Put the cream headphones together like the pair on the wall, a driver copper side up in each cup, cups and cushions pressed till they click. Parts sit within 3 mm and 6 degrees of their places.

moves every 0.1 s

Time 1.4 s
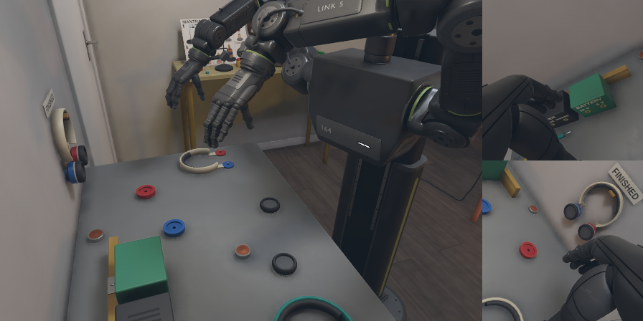C531 R461590485500600500422500438081t513490603i518589604m503590605r489590602l476588586e529525551 L494571393500600500578500563081t513510603i518411604m503410605r489410602l476412586e579513371

R502499500 L502499500
B501503497
B505511490
B510522480
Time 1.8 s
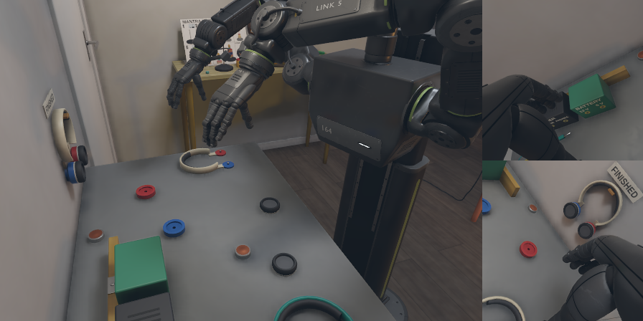C531 R463590485500600499421500439081t513490603i518589604m503590605r489590602l476588586e531525550 L494570393500600500579500561081t513510603i518411604m503410605r489410602l476412586e578513369

B515532470
B520541461
B524548454
B526553449
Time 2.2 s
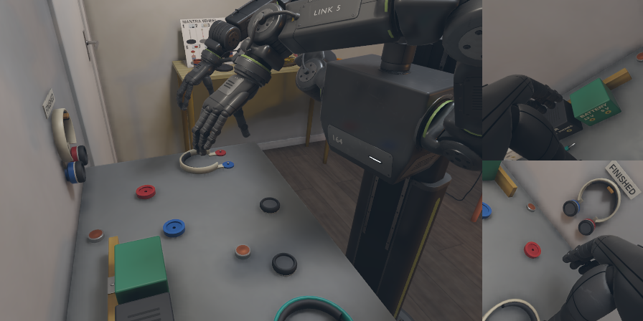C531 R471590479500600500414500449081t513490603i518589604m503590605r489590602l476588586e545525538 L491570384500600500586500551081t513510603i518411604m503410605r489410602l476412586e572514352

B528557446
B529559444
B529558445
B528555447
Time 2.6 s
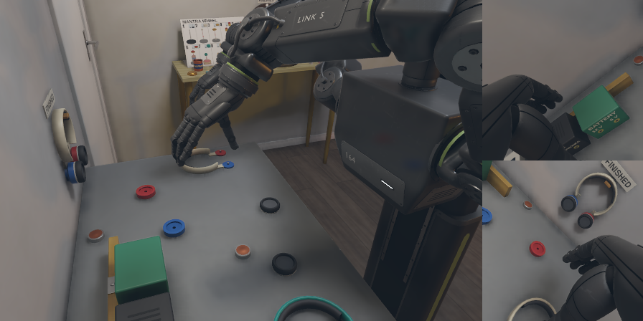C531 R479590472500600500407500462081t513490603i518589604m503590605r489590602l476588586e563525517 L485570375500600500593500538081t513510603i518411604m503410605r489410602l476412586e559513330

B525550452
B522544458
R501500502 B517536465
B513527474
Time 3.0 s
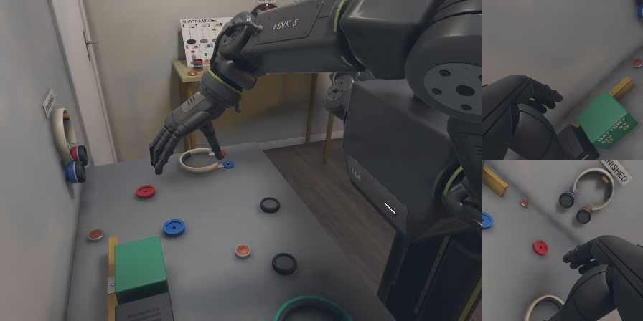C531 R486590465500600500403500476081t513490603i518589604m503590605r489590602l476588586e575525499 L478571368500600500597500524081t513510603i518411604m503410605r489410602l476412586e546513314

B507517484
hold
hold
hold
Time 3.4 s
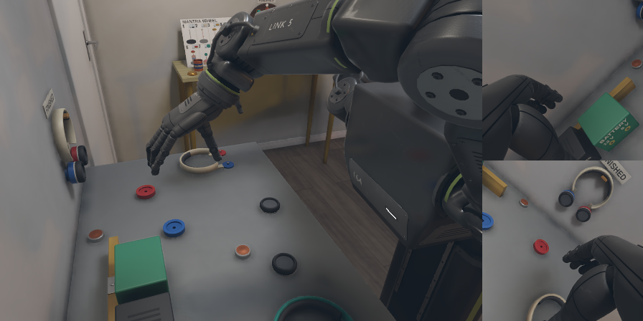C531 R487590464500600500403500478081t513490603i518589604m503590605r489590602l476588586e577526495 L478570368500600500597500522081t513510603i518411604m503410605r489410602l476412586e543513311

hold
hold
hold
hold
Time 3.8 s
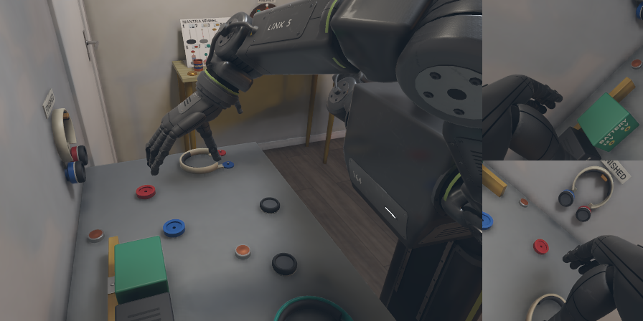C531 R487590464500600500403500478081t513490603i518589604m503590605r489590602l476588586e577525495 L477571367500600500597500522081t513510603i518411604m503410605r489410602l476412586e543513311

hold
hold
hold
hold
hold
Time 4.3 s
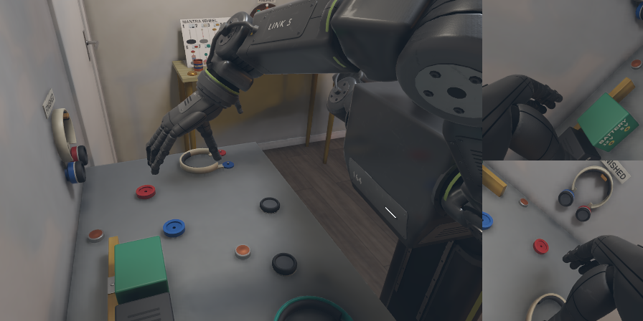C531 R487590464500600500403500478081t513490603i518589604m503590605r489590602l476588586e577525495 L477571368500600500597500522081t513510603i518411604m503410605r489410602l476412586e543513311

hold
Ri501500500r500491501l500498501
Rm501500500r500464495l502480506
Ri502500500m502500500r502446473l505455497
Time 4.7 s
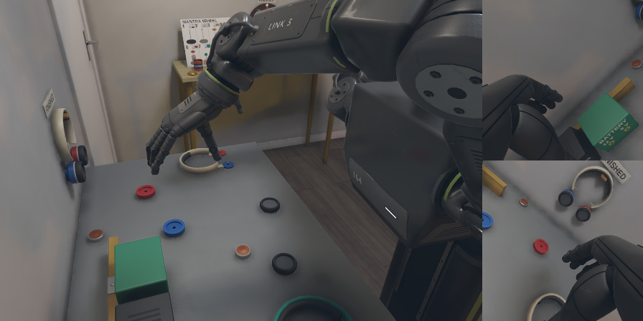C531 R487590464500600500403500478081t513490603i519589604m504590605r489568602l477577590e577525495 L477571368500600500597500522081t513510603i518411604m503410605r489410602l476412586e543513311

Rr502455456l506448474
Rl504465460
hold
Rl500499486
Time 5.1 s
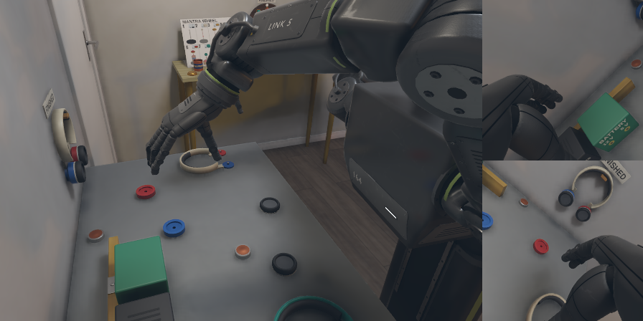C531 R487590464500600500403500478081t513489603i520589604m505590605r491533560l482532553e577525495 L477571368500600500597500522081t513510603i518411604m503410605r489410602l476412586e543513311

Ri500499500r500501495l500501495
R498501498t500506501i500492501m500494500e495504504
R493504497500499500500t500510501m500489500e488510509
R484508494t500508501i500493501m500495500r500500499e477512512
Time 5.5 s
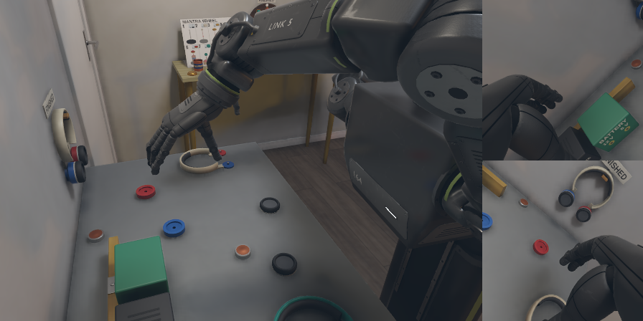C531 R486591464500600500403500477073t513496604i520582605m505582605r491534555l482533550e576527496 L478570368500600500597500522081t513510603i518411604m503410605r489410602l476412586e543513311

R476513492500498500500t500505500i500496500m500495500e466510510
R465518488t500505501i500497500
R456524485500498501500t500516501i500492501m500492500r500500498l501500498
R450527483500498501500t500504500i500499500m500499500r500499500l501500500
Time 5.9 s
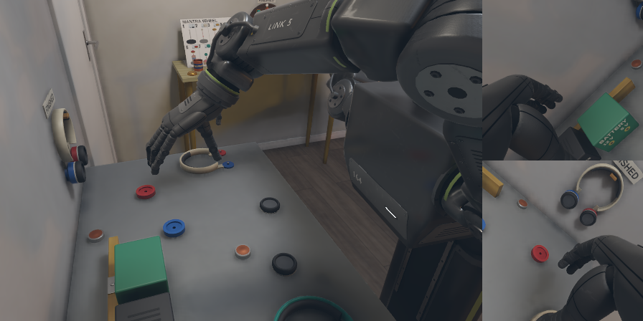C531 R473598460501600500403501475057t513506605i520576606m505577605r491534555l482533549e561530499 L477571368500600500597500522081t513510603i518411604m503410605r489410602l476412586e543513311

R447530482500497501500t500497499i500501500r500500501e435524502
R445530482m500502500r500500501l500500501e435524495
R445530482500498501500e436518486
R445530482500498501500e438512478
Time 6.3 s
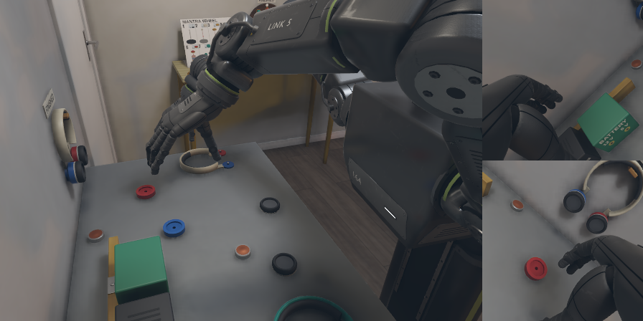C531 R454608454501600500404501472065t513501604i520578606m505579605r491534556l482533550e539537498 L477571368500600500597500522081t513510603i518411604m503410605r489410602l476412586e544513311

R445531482e439509471
R448534482499498502500e443511468
R454539483499497502500e448515467
R464541486500497502500e456516469
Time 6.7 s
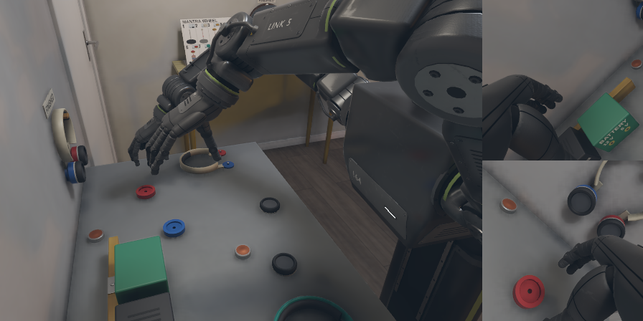C531 R437620449501600500405501470066t513500604i520578606m505579605r491534556l482533550e519541488 L477571368500600500597500522081t513510603i518411604m503410605r489410602l476412586e544513311

R476539491500497502500e466517476
R487532494
R494524497500498501500
R498515498
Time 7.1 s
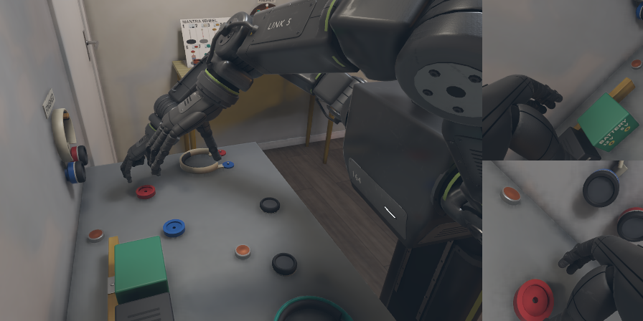C531 R431631447501600500405501467066t513500604i520578606m505579605r491534556l482533550e510545481 L477571368500600500597500522081t513510603i518411604m503410605r489410602l476412586e544513311

hold
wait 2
R502499499
hold
R502500499t500502500i500499500m500498500
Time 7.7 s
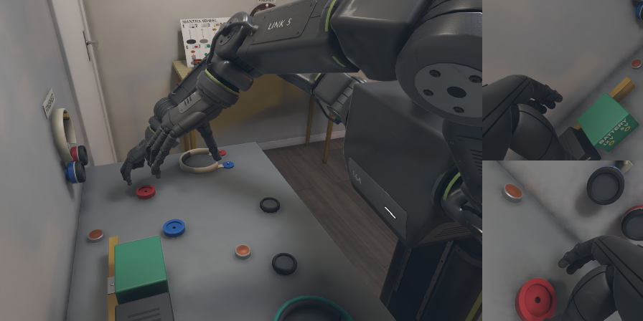C531 R431633447500600500406500467066t513500604i520578606m505579605r491534556l482533550e509547481 L477571368500600500597500522081t513510603i518411604m503410605r489410602l476412586e544513311

R502505499t500507501
R502511499t500502500
R502520500i500499500
R502526500t500498500
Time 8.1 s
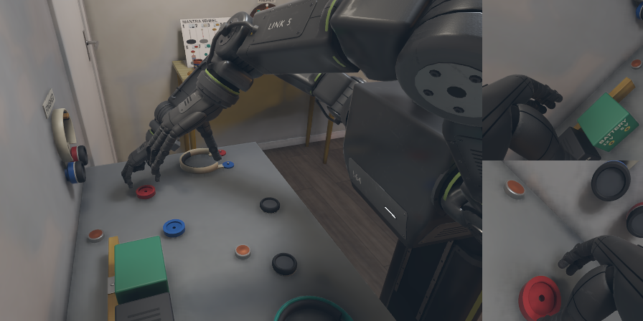C531 R431636447500600500406500467061t513503605i520577606m505577605r491534556l482533550e508548480 L477571368500600500597500522081t513510603i518411604m503410605r489410602l476412586e544513311

R502524500
R502518499
R502510499
hold
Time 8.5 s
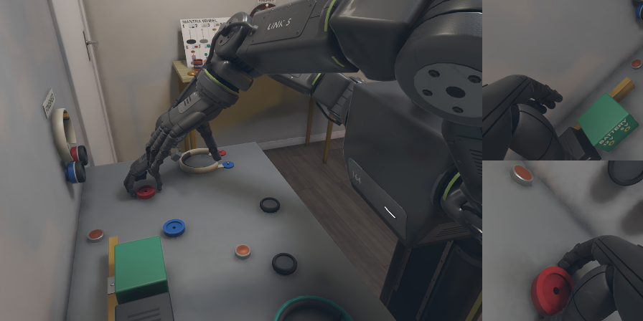C531 R431643447500600500406500467062t513502605i520577606m505577605r491534556l482533550e505550477 L477571368500600500597500522081t513510603i518411604m503410605r489410602l476412586e544513311

hold
hold
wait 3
R502498498
R503498498
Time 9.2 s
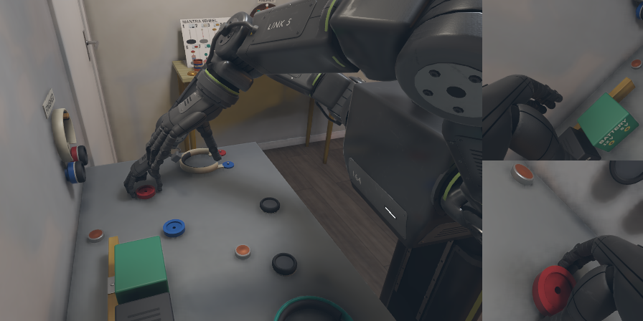C531 R432644447500600500406500467062t513502605i520577606m505577605r491534556l482533550e505550477 L477571368500600500597500522081t513510603i518411604m503410605r489410602l476412586e544513311

hold
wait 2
Ri500501500
Rt500504500i500496500m500495500
hold
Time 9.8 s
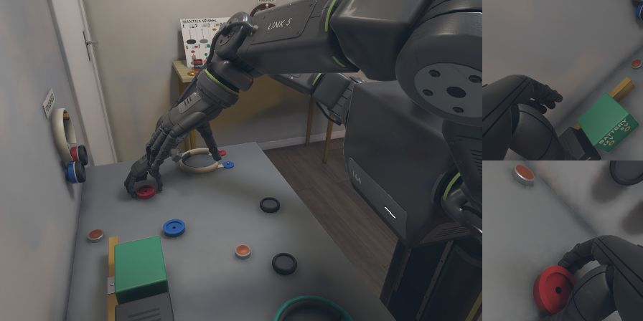C531 R432643447500600500406500467061t513503605i520577606m505576605r491534556l482533550e505549476 L477571368500600500597500522081t513510603i518411604m503410605r489410602l476412586e544513311

Rm500495500
Rt500504500i500496500m500495500
Rt500504500i500496500m500495500
Ri500496500m500495500
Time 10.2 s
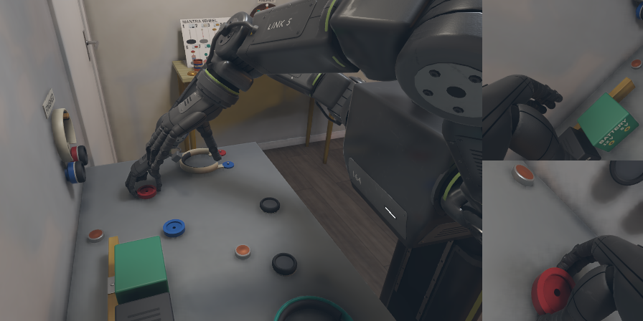C531 R432643447500600500406500467051t513507605i520571606m505570605r491534556l482533550e505549476 L477571368500600500597500522081t513510603i518411604m503410605r489410602l476412586e544513311

Rt500499500i500496500m500500499
Ri500496500m500501500
Rt500504500i500499500m500498500
Rt501511499i500498499m500494499r500500498l500500499
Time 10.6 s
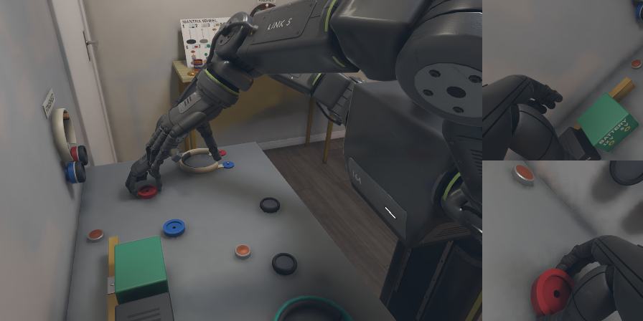C531 R432643447500600500406500467051t513506605i520569606m505569605r491534556l482533550e505550476 L477571368500600500597500522081t513510603i518411604m503410605r489410602l476412586e544513311

Rt501517498i500495499m500492498l501500498
Ri499494499m500492498r500500497
R502495499t500516498i499491499m500490498l501500498
R502489499r500500498l500500498
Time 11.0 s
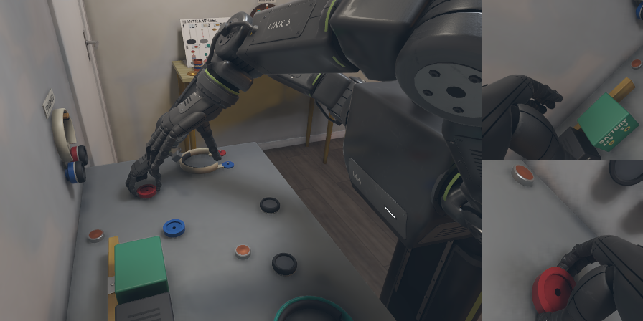C531 R432643447500600500406500467047t513509604i520569605m505569605r492534553l483533548e505549477 L477571368500600500597500522081t513510603i518411604m503410605r489410602l476412586e544513311

R503479501r500500498l500500498
R505469503r500500498l500500498
R513464513500504500500
R524464525500510500500r500500498l500501498e530473518
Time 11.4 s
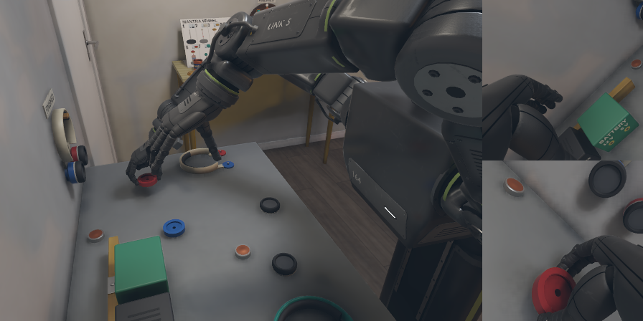C531 R434633450500600500405500469047t513508604i520568605m505568605r492534551l482533546e510546481 L477571368500600500597500522081t513510603i518411604m503410605r489410602l476412586e544513311

R534472537500515500500
R541482546500518500500
R545492550500519500500i500493500r500501498l500501498
R546498552500520500500
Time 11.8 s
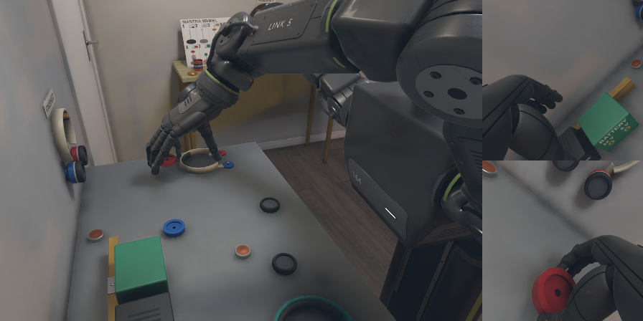C531 R447627466499600500401499489047t513508604i520568605m505568605r492534549l482534544e524539491 L477571368500600500597500522081t513510603i518411604m503410605r489410602l476412586e544513311

R547500551500520499500e550505531
R547501551500520499500e546497521
R547500551501519499500e542489512
R547500551501520499500r500501499e539485506
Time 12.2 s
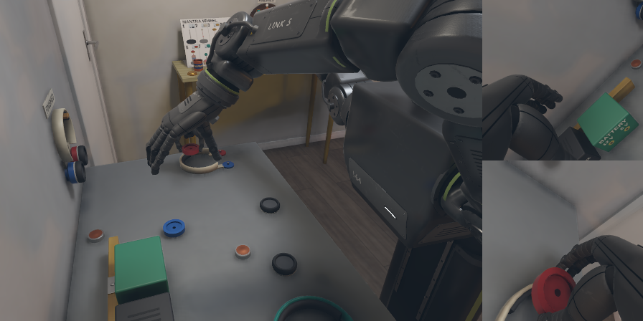C531 R462627483499600499401499512047t513508604i520568605m505568605r492534548l482535543e541540500 L477571368500600500597500522081t513510603i518411604m503410605r489410602l476412586e544513311

R546500551501520499500e536484502
R545500551501520499500
R541499547501520499500
R536499540501520499500
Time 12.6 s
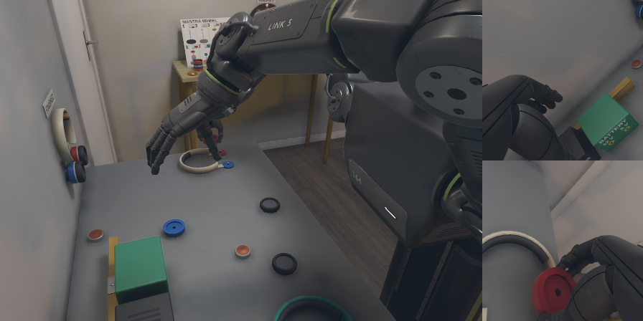C531 R476627500500600499406500534047t513508604i520568605m505568605r492535547l482535543e554535501 L477571368500600500597500522081t513510603i518411604m503410605r489410602l476412586e544514311

R528499531501518500500
R520499522501516500500
R513499513500511500500
hold
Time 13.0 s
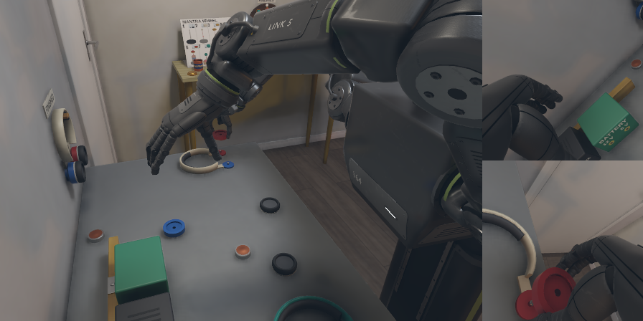C531 R482628507499600500413500549047t513508604i520568605m505568605r492535547l482535543e559534501 L477571368500600500597500522081t513510603i518411604m503410605r489410602l476412586e544514311

hold
R502499500501501500500
R501499500
hold
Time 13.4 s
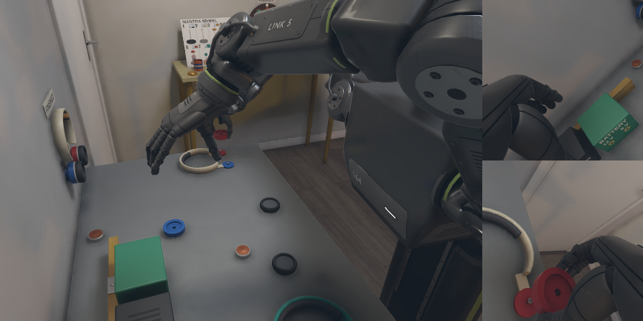C531 R483628507500600500414500551047t513508604i520568605m505568605r492535547l482535543e560534501 L477571368500600500597500522081t513510603i518411604m503410605r489410602l476412586e543514311

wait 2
R501500499
R500505499
R499511499
R498518499
